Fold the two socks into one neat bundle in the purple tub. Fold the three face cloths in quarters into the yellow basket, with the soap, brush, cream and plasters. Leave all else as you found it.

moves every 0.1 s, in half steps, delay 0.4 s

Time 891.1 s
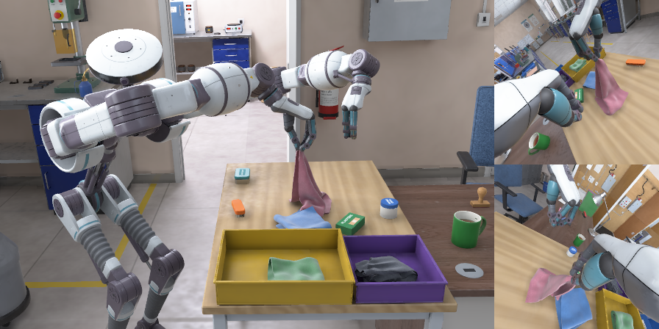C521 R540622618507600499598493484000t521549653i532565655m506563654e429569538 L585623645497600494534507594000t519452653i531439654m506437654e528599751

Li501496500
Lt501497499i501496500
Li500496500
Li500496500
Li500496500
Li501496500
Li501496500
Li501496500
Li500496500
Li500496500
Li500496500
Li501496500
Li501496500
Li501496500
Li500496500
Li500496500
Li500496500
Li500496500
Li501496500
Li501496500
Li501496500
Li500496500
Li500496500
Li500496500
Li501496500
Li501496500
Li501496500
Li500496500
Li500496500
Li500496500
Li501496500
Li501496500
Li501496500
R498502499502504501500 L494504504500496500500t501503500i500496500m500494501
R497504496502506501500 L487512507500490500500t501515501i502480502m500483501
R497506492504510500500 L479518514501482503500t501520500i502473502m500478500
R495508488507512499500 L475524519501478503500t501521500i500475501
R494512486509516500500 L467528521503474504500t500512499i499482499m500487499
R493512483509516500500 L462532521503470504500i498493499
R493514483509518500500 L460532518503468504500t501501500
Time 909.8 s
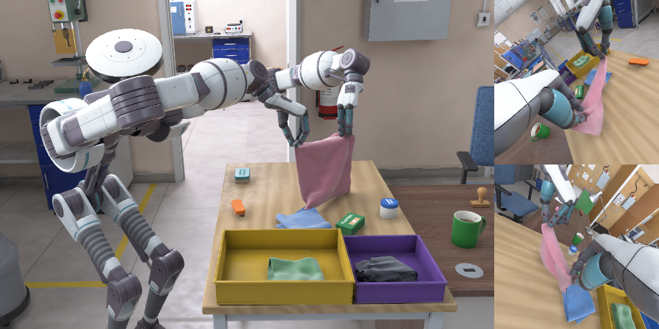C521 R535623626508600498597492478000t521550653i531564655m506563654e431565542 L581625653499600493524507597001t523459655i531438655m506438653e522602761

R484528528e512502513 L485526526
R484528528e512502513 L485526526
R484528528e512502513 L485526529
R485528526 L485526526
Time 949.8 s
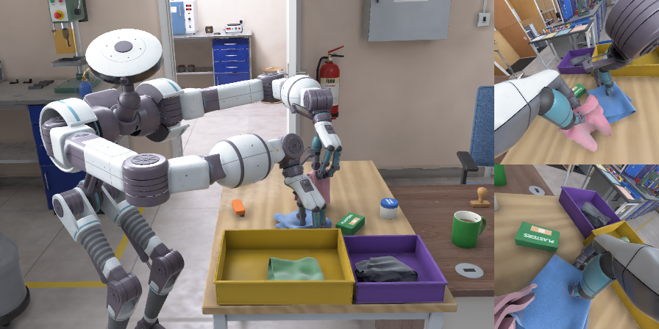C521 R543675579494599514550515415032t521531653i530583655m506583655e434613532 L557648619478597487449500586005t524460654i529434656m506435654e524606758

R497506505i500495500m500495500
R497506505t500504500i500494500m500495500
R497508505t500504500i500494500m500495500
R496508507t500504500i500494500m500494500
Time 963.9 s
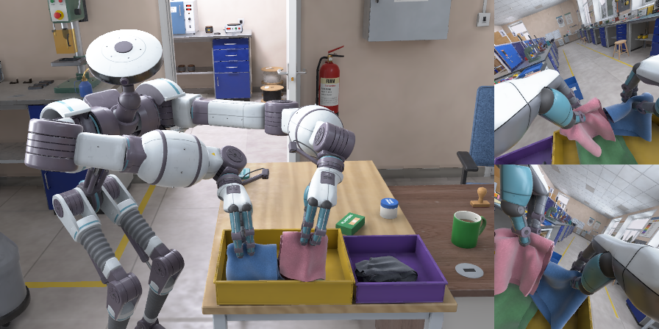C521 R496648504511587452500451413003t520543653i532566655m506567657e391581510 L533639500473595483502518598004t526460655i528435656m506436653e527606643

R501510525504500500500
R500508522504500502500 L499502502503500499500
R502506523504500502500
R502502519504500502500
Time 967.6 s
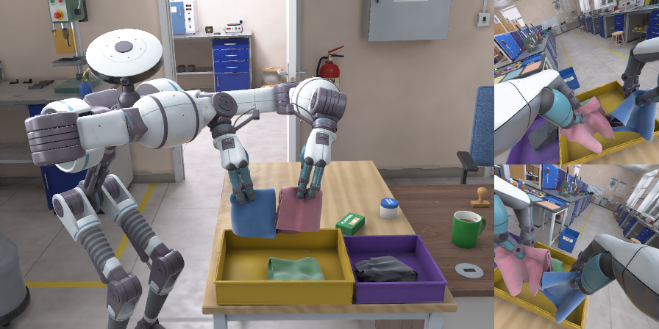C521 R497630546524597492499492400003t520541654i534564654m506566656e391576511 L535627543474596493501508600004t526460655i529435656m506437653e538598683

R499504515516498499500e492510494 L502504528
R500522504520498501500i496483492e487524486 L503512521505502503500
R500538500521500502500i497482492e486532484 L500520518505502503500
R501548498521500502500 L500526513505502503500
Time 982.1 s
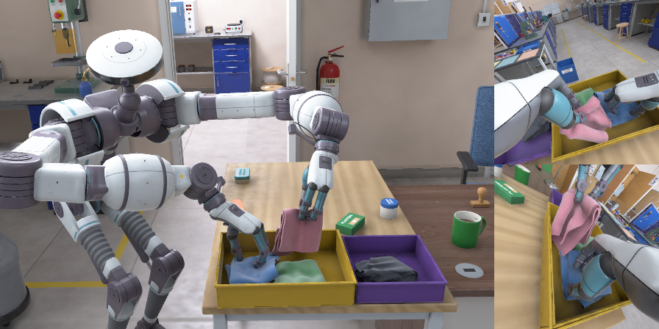C521 R497673534508600495587491451036t522529653i530585655m506586655e367597501 L535642536471596499496500600004t526460655i529435656m506437653e538603675

R505506498t500504500i500492499m500495500
R505506498t500504500i500492499m500495500
R504508497t500505500i500492499m500495500
R504508497t500505500m500495500
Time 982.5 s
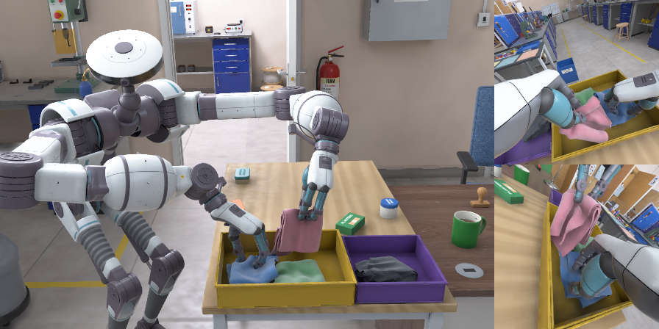C521 R498673533508600495587491451024t522534653i530578655m506580655e367597501 L535642536471596499496500600004t526460655i529435656m506437653e538603675

R504506497t500506500i500494500m500495500
R504506497t500506500i500494500m500495500
R504508497t500507500i500493500m500495500
R506508496t500508499i500492499m500494500
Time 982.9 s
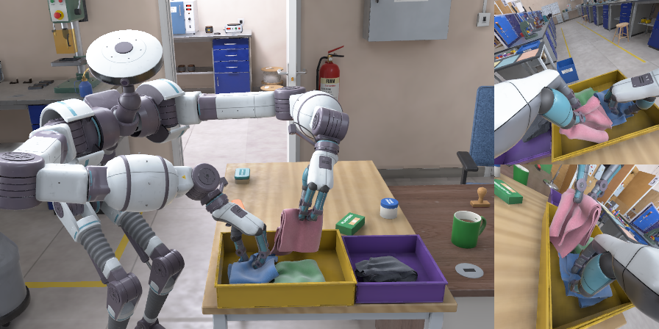C521 R499673533508600495587491451015t521538654i530572655m506575655e368597501 L535642536471596499496500600004t526460655i529435656m506437653e538603675

Rt500504499i500492499m500494500
R505508496m500494499
R505508496t501506499i499496499m500498499
R506508496t502518496i499491497m500496498
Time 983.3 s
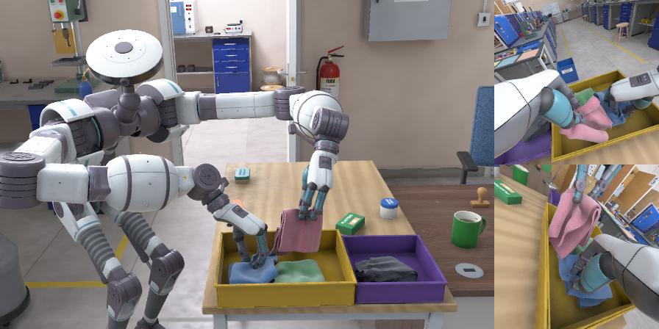C521 R500673532508600495587491451008t521540655i530567656m506571655e369597501 L535642536471596499496500600004t526460655i529435656m506437653e538603675

R506506496t503529491i499486494m500494496
Rt504536487i498480491m501491496
Rm501491496
Ri497480491
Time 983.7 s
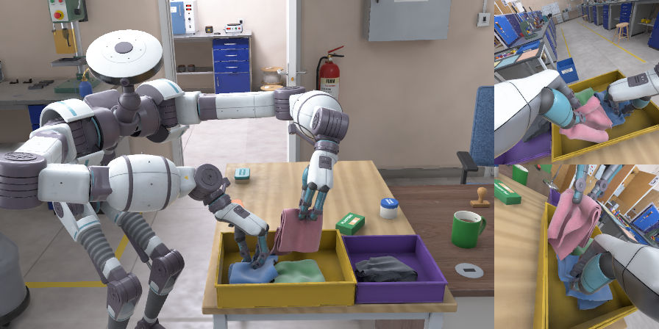C521 R501673532508600495587491451005t521539655i530563655m506567654e369597501 L535642536471596499496500600004t526460655i529435656m506437653e538603675

Rt503534487
hold
Rm500491496
Ri500479491
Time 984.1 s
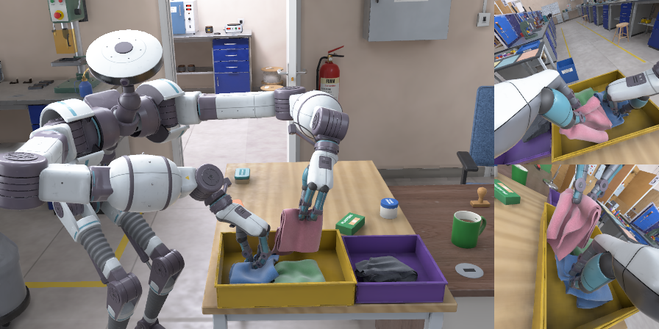C521 R502673531508600495587491451001t522542654i533562655m507566654e370597501 L535642536471596499496500600004t526460655i529435656m506437653e538603675

hold
Rt505534487
hold
R499504497
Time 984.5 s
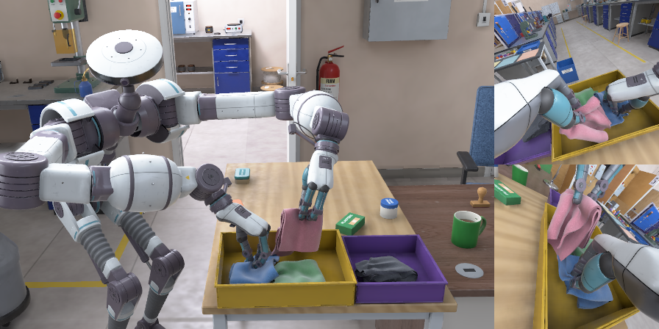C521 R502673532508600495587491451001t520542654i528562655m506565654e370597501 L535642536471596499496500600004t526460655i529435656m506437653e538603675

R499500497 L501498498
R499494497502502501500 L501494498
R498488495 L501490498
R498482495 L501488498
R498478495503502499500 L499488497
R497476492e490484502 L500486496
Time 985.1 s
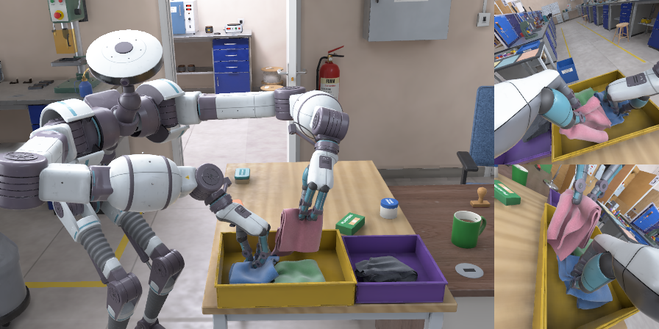C521 R502672531507600496586492450001t520542654i528562654m506564654e369597501 L535641536471596499496500600004t526460655i529435656m506437653e538602674

R496476489503502499500 L501486494
R499474488503504499500 L498482490
R496484487 L497490487502500501500
R500478482502504501500 L500484482
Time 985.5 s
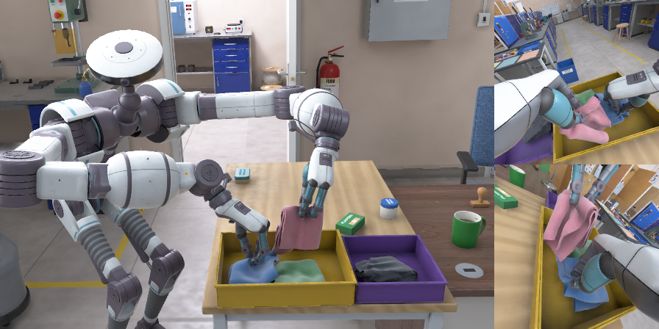C521 R501669530508600497586492449001t520542654i528562654m506564654e368595501 L535639535471596499496500600004t526460655i529435656m506437653e537601674

R499480479502504501500 L501482480
R497482480502504501500 L499484479
R495486479502504501500 L497488479
R496490478502506501500 L497492479
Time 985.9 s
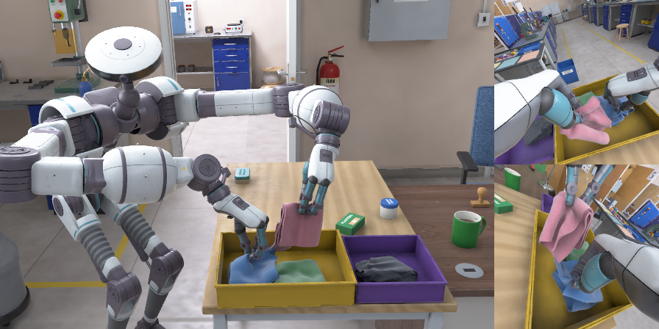C521 R501663527507600499584493447001t520542654i528562654m506564654e366593501 L535635532470596499496500600004t526460655i529435656m506437653e536599671

R499492475501506503500 L499494479
R498492477499506502500 L500496478
R499494479500506500500 L499498479
R497496483500504500500e497492501 L499498484e496500491
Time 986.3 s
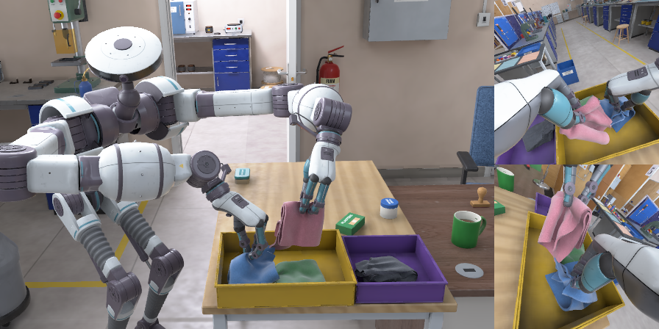C521 R500661523507600500583494444001t519542654i528562654m506564654e364592501 L535633529471596499496500600004t526460655i529435656m506437653e535598666

R498498486 L500498487
R500500491499502502500 L500500491
hold
hold
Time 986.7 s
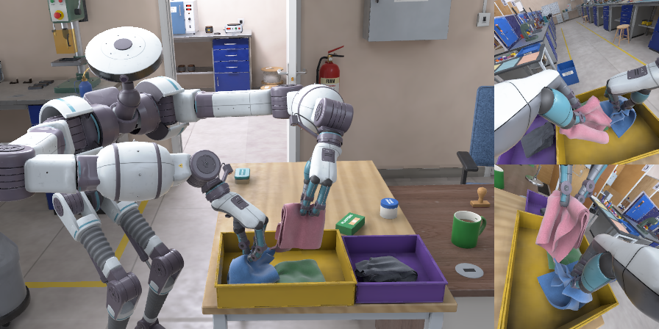C521 R500660518506600500581495441001t519542654i528562654m506564654e364591501 L535633524470596499495500600004t526460655i529435656m506437653e534597662

hold
hold
hold
hold
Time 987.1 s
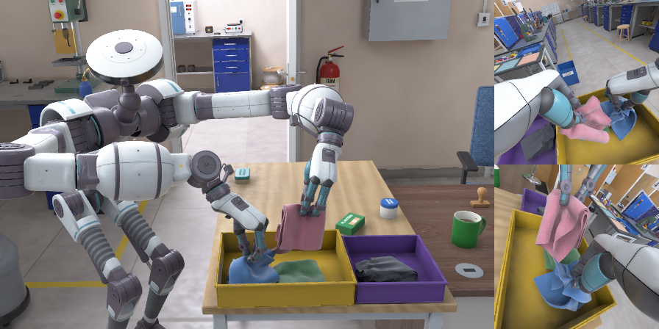C521 R500660517506600499580495441001t519542654i528562654m506564654e364591501 L535632523471596499496500600004t526460655i529435656m506437653e533597660

hold
hold
hold
hold
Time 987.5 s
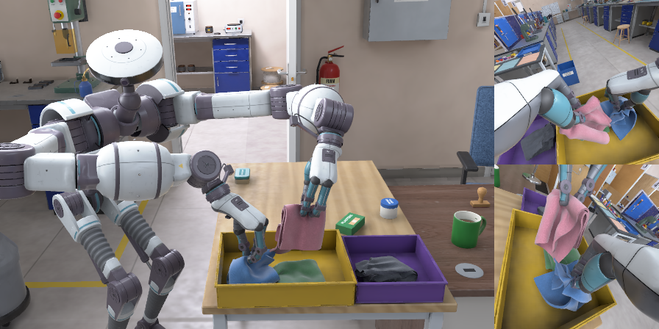C521 R500660518506600499580495441001t519542654i528562654m506564654e364591501 L535632523471596499496500600004t526460655i529435656m506437653e533597660

hold
hold
hold
hold
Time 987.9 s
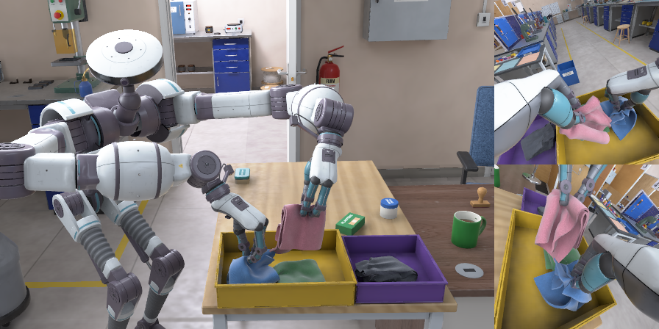C521 R500660518506600499580495441001t519542654i528562654m506564654e364591501 L535632523471596499496500600004t526460655i529435656m506437653e533597660

R500500504 L500500504
R500500509501498498500 L500502509
R500500513501496498500 L500502513
R501500516 L501502516
R503502521500496500500 L500504518
R502506523501494498500 L502506519
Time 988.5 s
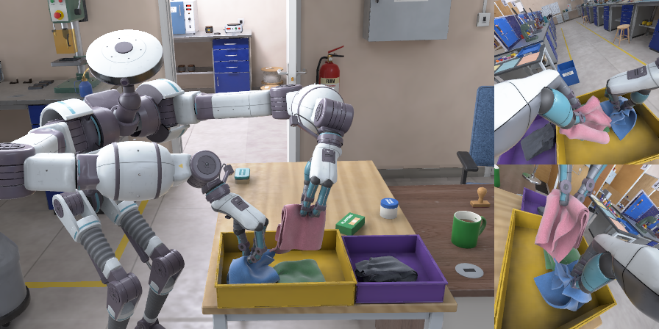C521 R500660518506600499580495441001t519542654i528562654m506564654e364591501 L535632524471596499496500600004t526460655i529435656m506437653e534597661

R502506523499494497500 L501508521
R501506521499496497500 L500506518
R503508521498496499500 L500508518
R503512521498496499500 L502510519
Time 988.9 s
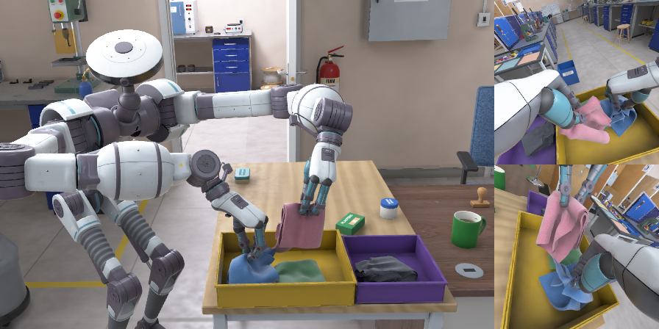C521 R500660522507600500582494444001t519542654i528562654m506564654e364592501 L535633528471596499496500600004t526460655i529435656m506437653e535598665

R503514520498496499500 L503512517
R503516520500496500500e513502502 L499514515
R503520517499496502500e511500501 L498514513e504506506
R502520514497496501500e509504500 L501516512e503504513
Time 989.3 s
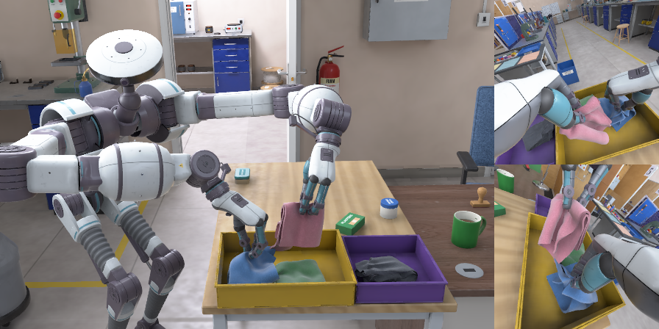C521 R500662526508600499584493446001t519542654i528562654m506564654e365593501 L535635531471596499496500600004t526460655i529435656m506437653e536599669

R502520510498496499500e509508500 L501514507e502500510
R501524507498496499500e503510499 L500518504
R503520504 L500514500500500500500e501506503
R501518503497498501500 L501510498
